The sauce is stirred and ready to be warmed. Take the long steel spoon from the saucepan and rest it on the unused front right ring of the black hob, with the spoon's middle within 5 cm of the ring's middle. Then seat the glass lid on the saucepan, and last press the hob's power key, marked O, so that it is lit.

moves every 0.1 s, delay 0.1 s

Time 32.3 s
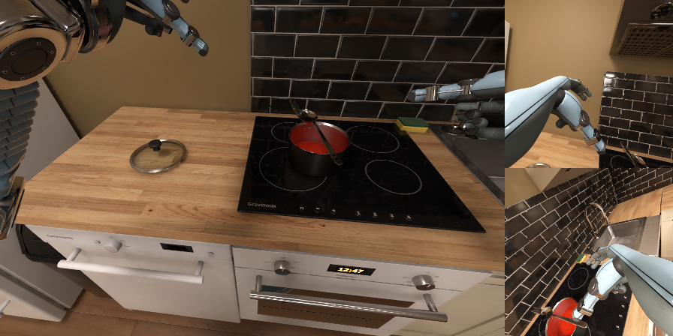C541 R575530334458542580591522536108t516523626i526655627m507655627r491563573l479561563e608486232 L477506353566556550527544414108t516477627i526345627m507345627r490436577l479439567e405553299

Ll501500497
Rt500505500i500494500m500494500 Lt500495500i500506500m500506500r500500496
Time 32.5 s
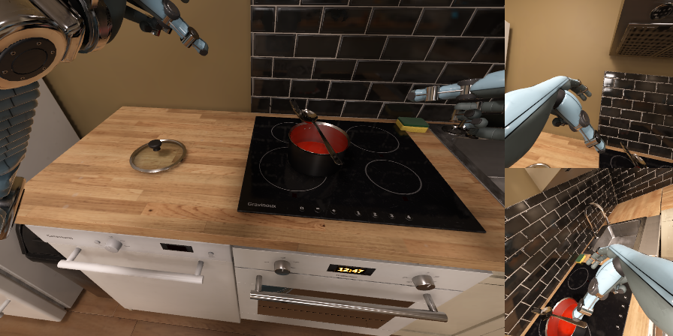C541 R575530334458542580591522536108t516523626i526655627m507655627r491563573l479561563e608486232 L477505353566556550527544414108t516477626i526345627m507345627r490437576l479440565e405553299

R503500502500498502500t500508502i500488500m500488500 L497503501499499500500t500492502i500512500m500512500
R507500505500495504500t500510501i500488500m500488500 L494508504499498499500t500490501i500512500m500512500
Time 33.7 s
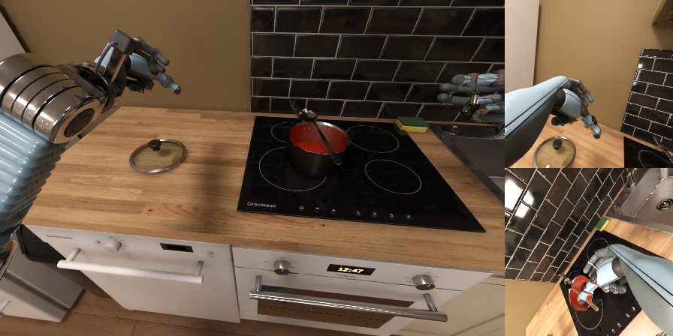C541 R593534355410513541540559570050t516553628i526619627m506620627r491563573l479561563e626531240 L454535368558558557552527419065t516452628i526371627m506372627r491437573l479439563e399572282

R470525535497510485500t500502500i500499500m501500500r500500499l501500500 L473535518494491497500t500499500i500501500m501500500
R462522530498515480500t500503500i500498500m500498500r500500499e488508548 L471535518494491497500
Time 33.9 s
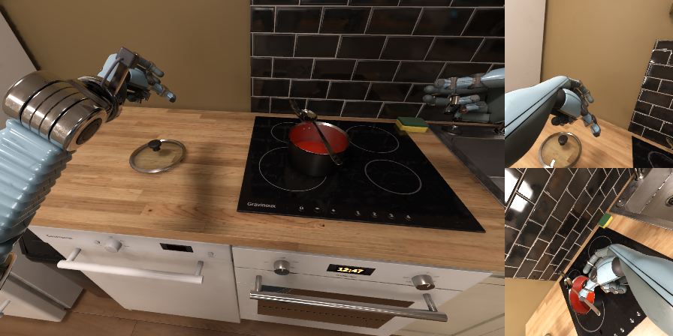C541 R588539363412521543546557568046t516556628i526618627m506618627r491563572l480561562e624532249 L448542372556560558558522421063t516452628i526372627m506372627r491437572l479439563e399576280

R461520526499518477500t500509500i499496500m500496500r500500496l500500497 L473535517495492497500i500499500
R462518524500519477500t500500499i500501500m500501500r499500500l500500501 L475534517495492497500
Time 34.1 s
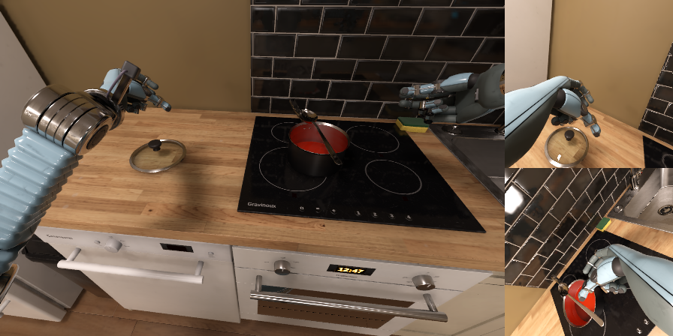C541 R582544368418531549558552563045t516556628i526618627m507618627r491563572l480561562e623534255 L444548375554561558562518423063t516451628i526372627m507372627r491437572l479439563e400577279

R462517524500519478500t500500499m500502500 L474533517495491497500
R461518525500518478500l500500502 L474533516495491497500e503507495
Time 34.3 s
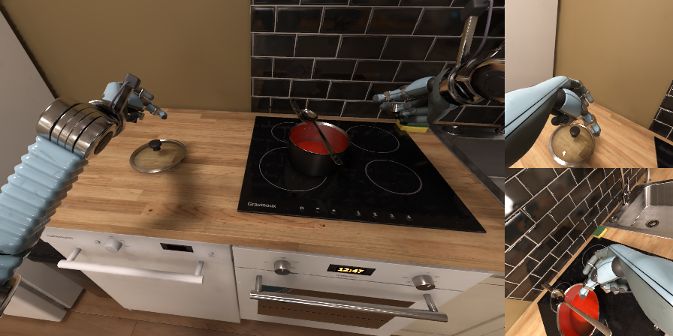C541 R572550376436547561577539551041t516559627i525617627m507617627r491563571l479561561e613538275 L436558380551562559568513428063t516451628i526372627m507372627r491437572l479439563e401581276

R460518524501518478500l501500501 L474534516495492497500e503506496
R461517522501518479500t500499500e440493555 L474533517496492497500e505507498
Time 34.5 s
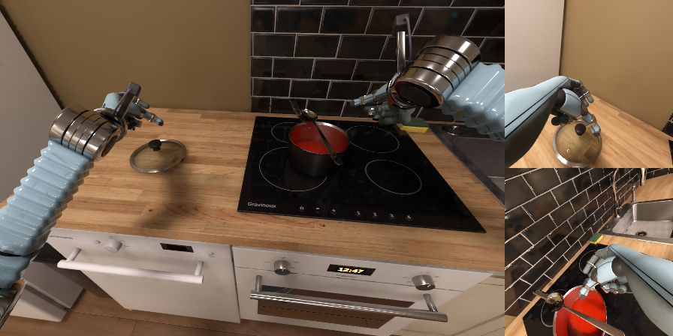C541 R564556382453557567588525541041t516561627i526618627m507618627r490563572l479561563e601540289 L430566383549563560573508432063t516451628i526372627m507372627r491437572l479439563e402582275

R466516520501516481500e440482545 L476532516496492497500e506506501
R473512517501513484500e446484533 L480527513496493498500
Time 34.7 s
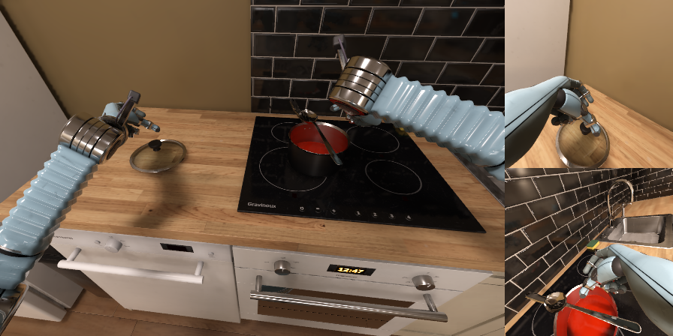C541 R558559385466562571594515532041t516561627i526618627m507619627r490563572l479561563e594539295 L426571386548564561576505435063t516451628i526372627m507372627r491437572l479439563e403583275

R480509513500510488500e455491522 L485520510497495499500
R488506508500506493500e470494513 L490512506498497499500
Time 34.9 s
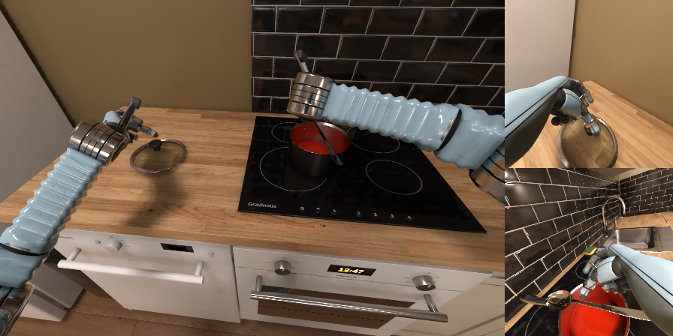C541 R552562390482565574598502522042t516560627i526618627m507619627r490563572l479561563e582535302 L421578389546565561579502439063t516451628i526372627m507372627r491437572l479439563e404584275

R494503503500503496500e486496505 L495507503
L498502501500499500500
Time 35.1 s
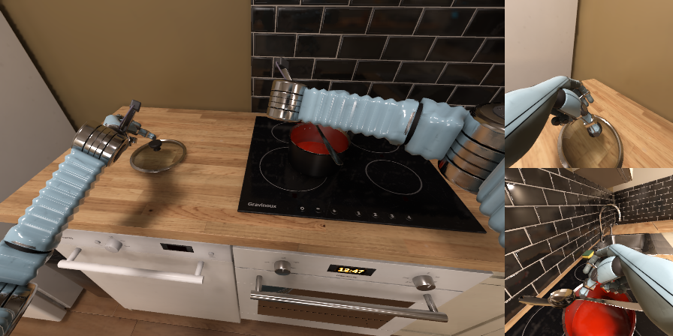C541 R549564392491566575599495517042t516560627i526618627m507619627r490563572l479561563e573533306 L418581391545565561581500441063t516451628i526372627m507372627r491437572l479439563e405584276

hold
hold
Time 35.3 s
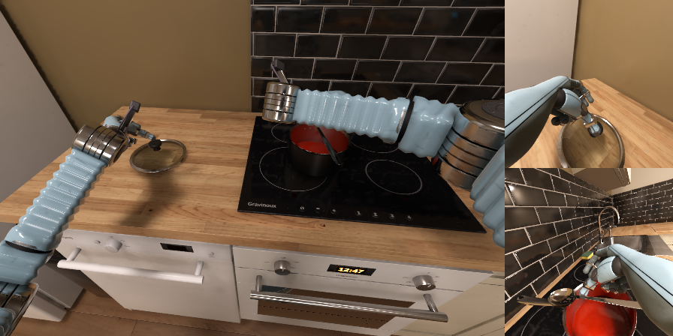C541 R549564392492566575599494516042t516560627i526618627m507619627r490563572l479561563e573533306 L418582392544565561581500441063t516451628i526372627m507372627r491437572l479439563e405584276

L501500499
R500501501t500509500i500490500m500491500 L501501500t500495500i500505500m499505500
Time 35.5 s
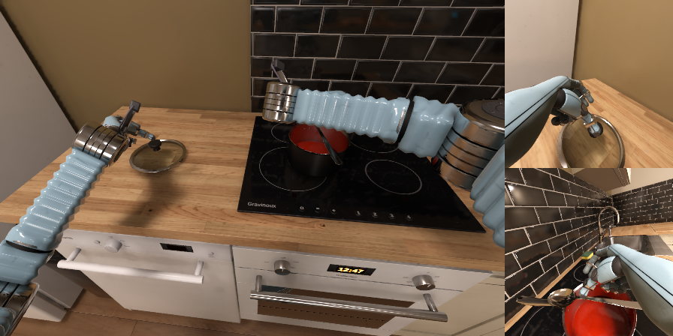C541 R549564392491566575599495516042t516560627i526618627m507619627r490563572l479561563e573533306 L418582392544566561581500441063t516451628i526372627m507372627r491437572l479439563e405584276

R500504503499500500500t500510501i500489500m500489500 L502504502
R500509506497500500500t500503501i500499500m500499500r500500499l501500499e492496503 L504508504t500499500i500501500m499500500
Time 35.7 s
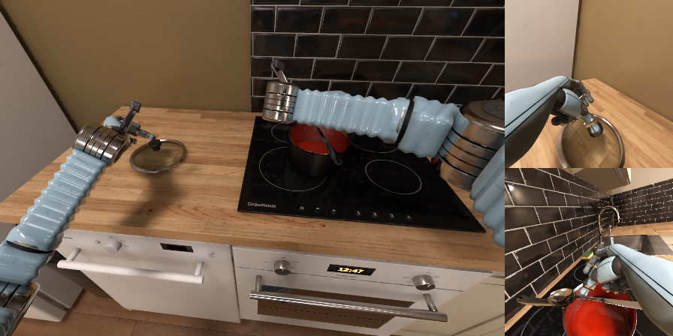C541 R549564392491566575599495516038t516562627i526616627m507617627r490563572l479561563e573533306 L418582392544566561581500441061t516450628i526373627m507373627r491437572l479439563e405585276

R499516510496501500500t500501500i500498500m500498500l501500500e487494504 L506515506t500497500i500502500m500502500r500500498l501500499
R499519510495501499500t500502500i500499500e484496505 L507518506t500499500i500501500m500501500r500500499l501500500
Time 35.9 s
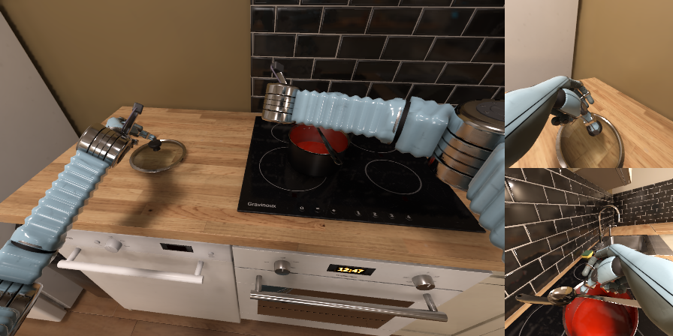C541 R549567394491567573599495516025t516569628i526610627m507610627r490563572l479561563e571533307 L419584392544566561581500441055t516447628i526376627m506376627r491437572l479439563e406585277

R499520508495500499500t500506499i500495500m500496500r500500498l501500499e486498504 L505519505t500496500i500503500m500504500r500500498l501500499
R499517506497500500500t500501500i500498500r500500499l501500500e490498502 L503517503t500499500i500501500m501500500r499500500l500500501
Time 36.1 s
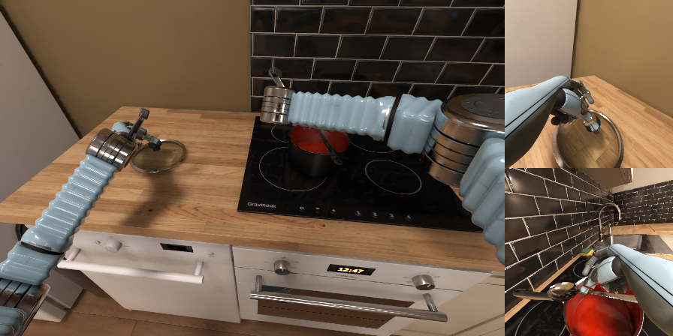C541 R549572396493571570599495515024t516569628i526609627m507610627r490563572l479561562e566532308 L421589394544566561581500441053t517446628i526377627m506377627r491437571l480439562e408587276

R500513503498501500500t500501500e492498501 L502513500
R499509501m500499500 L501509500i500499500m500499500
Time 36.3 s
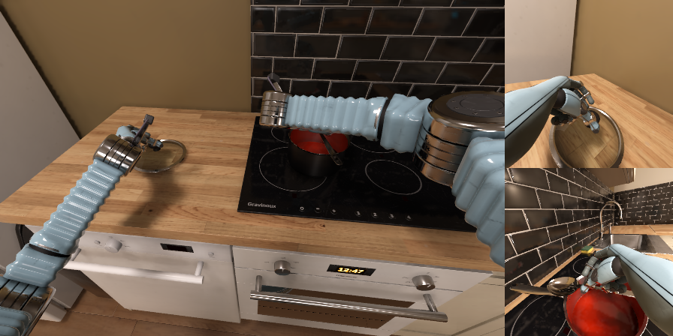C541 R549576398493572569599495515021t516571628i526608628m507609627r491563571l480561562e564532309 L421593395544566561581500441051t517445628i526377627m507377627r491437571l479439562e409589276

R500503500499500500500t499499501
Rt499497501
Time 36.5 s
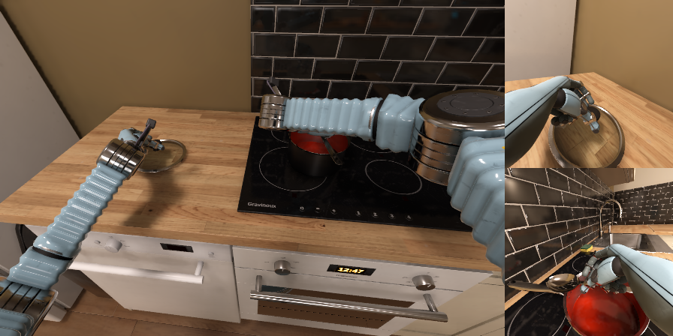C541 R548577398494572569599495515021t516571628i526608628m507609627r491563571l480561562e563532309 L421594395544566561581500441051t517445628i526377627m507377627r490437572l479439562e410589276

Rt500498500r500501500
Rt500507498i500495500m500495500 Lt500496499i500505500m500505500
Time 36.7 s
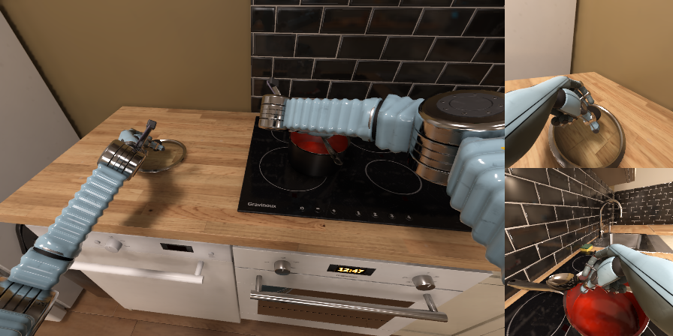C541 R549578398493573568599495515022t516570629i526608628m507608627r491563571l480561562e564532309 L421594395544566561581500441052t516445628i526377627m507377627r490437572l479439562e410589276

Rt500510497
Rt500504498i500495500m500495500 Lt500495499i500505500m500505500
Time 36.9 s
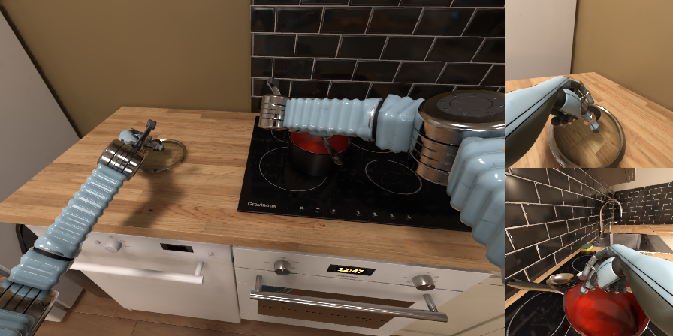C541 R549578398493573568599495515020t516571628i526607628m507607627r491563572l480561562e564532309 L421594395544566561581500441050t517444628i526378627m507378627r490437572l479439562e410589276

Ri500495500m500495500 Lt499501500i500505500m500505500
Ri500494500m500495500 Li500505500m500505500
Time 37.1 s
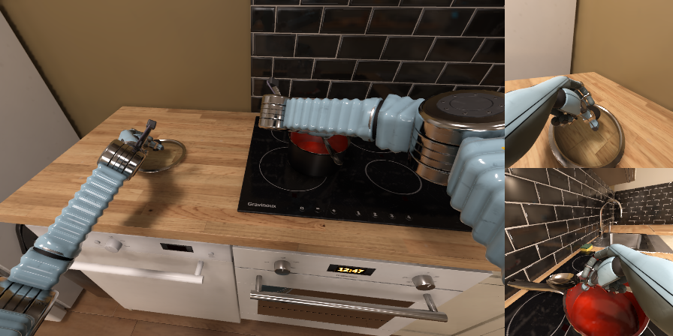C541 R549578398493573568599495515010t516576626i526603628m507603627r491563572l480561562e564532309 L421594395544566561581500441041t517439627i526382627m507382627r490437572l479439562e410589276

Ri500494500m500495500 Li500505500m500505500
Ri500494500m500495500 Li500499500m500505500
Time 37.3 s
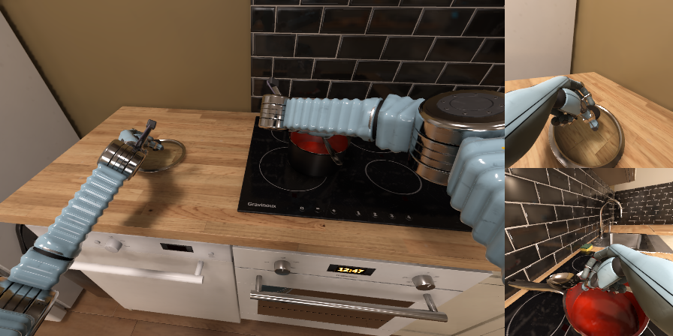C541 R549578398493573568599495515007t516575626i526599628m507599627r491563572l480561562e564532309 L421594395544565561581500441040t516441627i526385627m507386627r490437572l479439562e410589276

Ri500499500m500495500 Lt500501500i500498500m500505500
Rt500503499i499499499m500500499r500500499 Lm500501500
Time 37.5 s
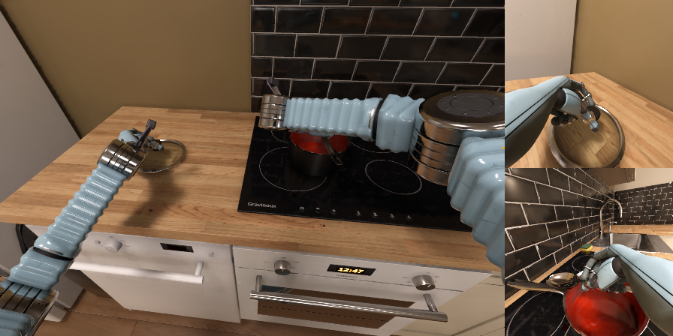C541 R549577398493573568599495515005t516575626i526596628m507596627r491563572l480561562e564532309 L421594395544565561581500441039t516442627i526385627m507388627r490437572l479439562e410589276

Rt501504499i499499499m500501499r500500497l500500498 Lt500497500i500503500r500500499l501500500
Rt501505499i499497499m500500499r500499496l500500497 Lt500495500i499505500m500501500r500500496l501500496
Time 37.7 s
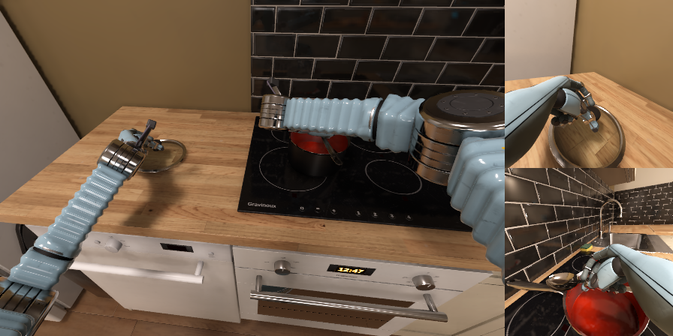C541 R549577398493573568599495515004t516575626i526597628m507595627r491563572l480561562e564532309 L421594395544565561581500441040t516442627i526384627m507389627r490437572l479439562e410589276

Rl501500497
Rt500504499i499496499m500498500r500500496l501500497 Lm500503499r500500496l501500496
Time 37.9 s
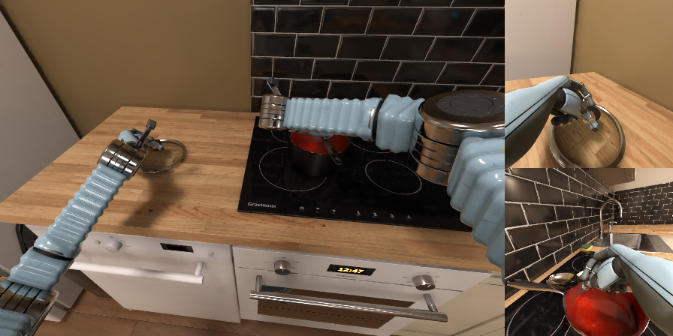C541 R549578398493573568599495515003t516577626i526597627m507596627r491563569l479561560e564532309 L421594395544566561581500441037t516441627i526386627m507388627r490437571l479439561e410589276

Rt500505499r499500496l501500497 Lt501496500i500503500r500500496l501500497
Rr499500496l501500497 Lt501495500m500504499r500500496l501500497
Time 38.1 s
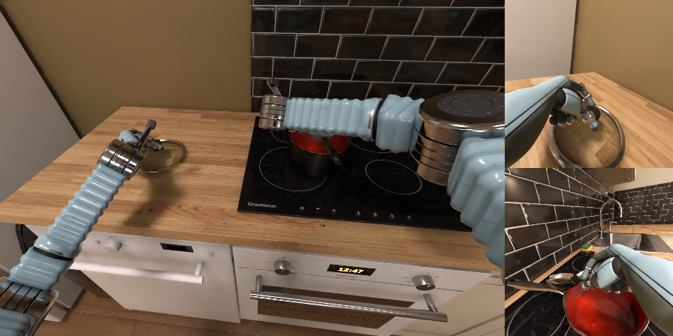C541 R549578398493573568599495515002t516577626i525596627m507595627r491562567l479561558e564532309 L421594395544565561581500441036t516440628i525387628m507389627r491438568l479439558e410589276

Rr499500496l500500497 Li500504499r500500496l501500497
Ri499495499r500500496l500500497 Lt500494499r500500496l500500497
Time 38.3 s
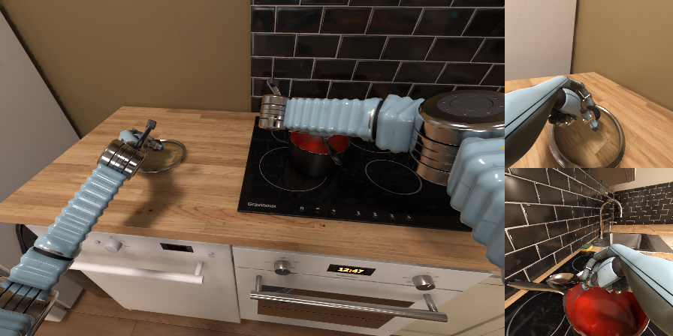C541 R549578398493573568599495515002t516577626i525597627m507595627r491562565l479561556e564532309 L421594395544565561581500441036t516440628i526387628m507389627r491438566l479439556e410589276

R501499500r500500496l500500497 L501498500r500500496l500500497
R502494499501500500500e501492500 L503493500m500504499r499500496l500500497
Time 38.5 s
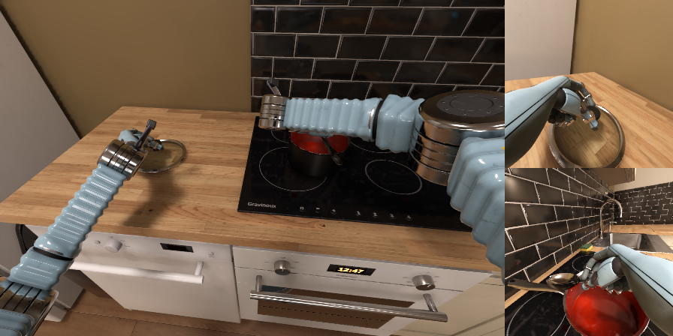C541 R549578398493573568599495515002t516578626i526597627m507595627r491562562l479562554e564532309 L421594395544566561581500441035t516440627i526387627m507389627r491438563l479439554e410589276

R503486498502500500500m500498499r500501497l500501497e503484499 L506485499500501500500i499504500r499499497l500499497
R506474497503500500500e509478496 L509475498500502500500t501494500i499505500m500505499
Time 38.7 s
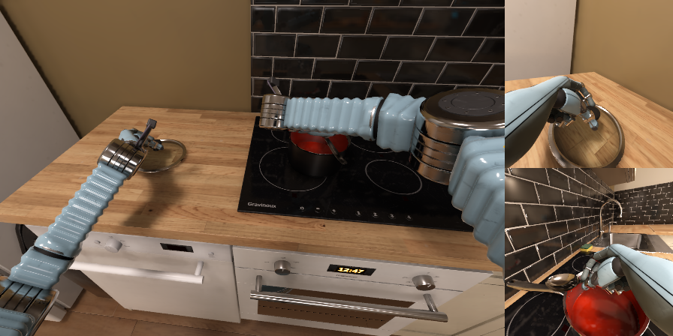C541 R549576397493572569599495515001t516578626i525596627m507595627r491562561l479562553e564528308 L422593395544566561581500441035t516439627i526387627m507389627r491438560l479439552e410588277

R511467495504499501500i499497499r499502498 L513465498500503500500t501493500r500498498
R519463492504499501500t501505498i499496499r499502499 L518458499500503500500
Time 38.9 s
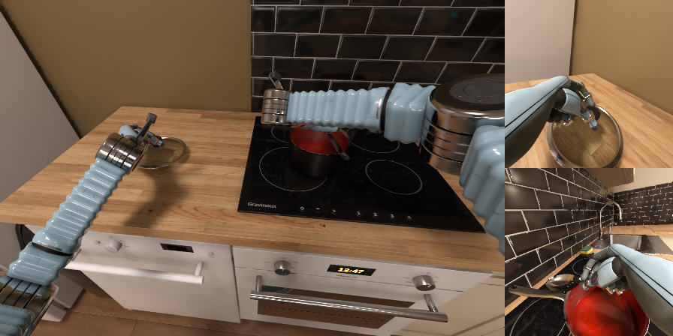C541 R551570397493570571599495515001t516578626i525596627m507595627r491562559l478563551e568523307 L424587395545566560580500440034t516439627i525388628m507389627r490438559l478438551e409586279

R529467489504500501500t501506498m499497499r499502499 L523457499500503500500r500498499
R541480485503500500500t501507497i499495498m499496498 L529461498500504501500r499498499
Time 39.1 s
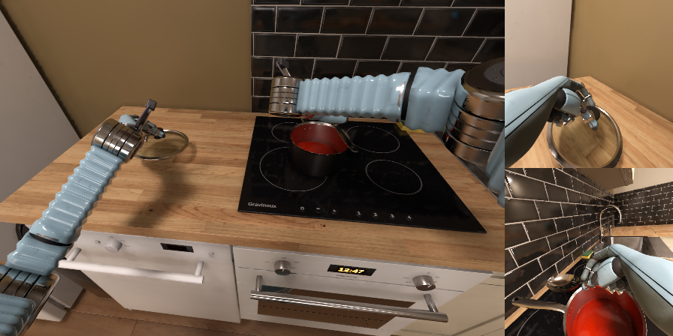C541 R555561395492568573599495516001t516578626i525596627m507595627r490564558l478563551e575519304 L429578395547566559579500438034t516439627i525387628m507389627r491437558l478438551e410583284

R550494482502500500500 L535468498500506501500e507487519
R554502481m500497498 L542475498500507500500e510490518
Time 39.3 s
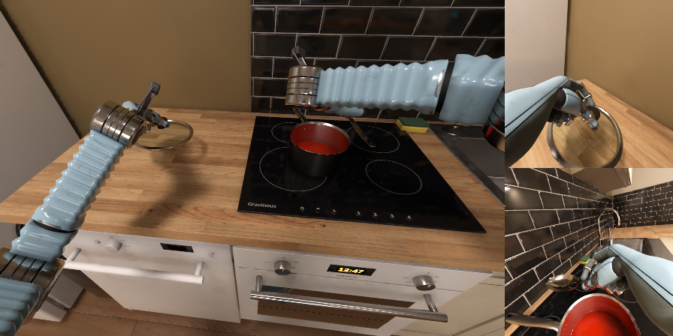C541 R565558392492567574599495516000t516578626i525596627m506595627r490564558l478563551e585517299 L436570394548566558576500436034t516439627i525387628m507389627r490436558l478438551e412580288

R554505481501499500500i499495499 L546482498501507500500e515494517
R553507481 L547490498500507500500e518498515
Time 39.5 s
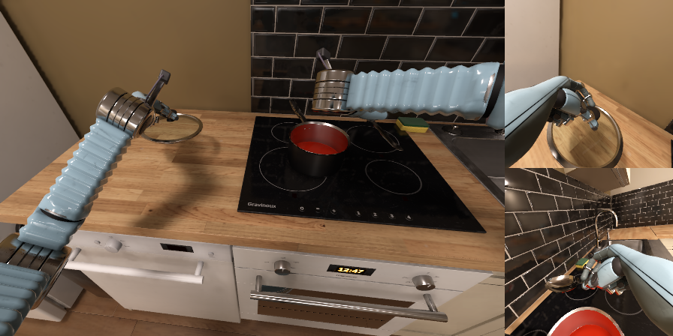C541 R574559389492566574599495516000t515579626i525596627m506594627r490564558l478563551e589517296 L443566394550566556574500433034t516439627i525387628m507389627r490435558l478438551e413579290

R550513482 L546493497500508499500e519499513
R542522485499500500500 L546494497500508499500e520500513
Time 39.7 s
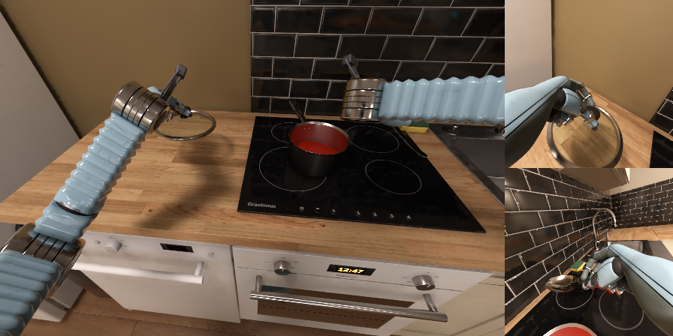C541 R586561385491566575598494517000t515579626i526596627m506594627r490564558l478563551e598517290 L453564394553566553570500429034t516439627i525387628m507389627r490435558l478438551e417579294

R532533488498500500500 L546495498500507500500e521499513
R520541493497501500500 L546495499500507500500e522497513
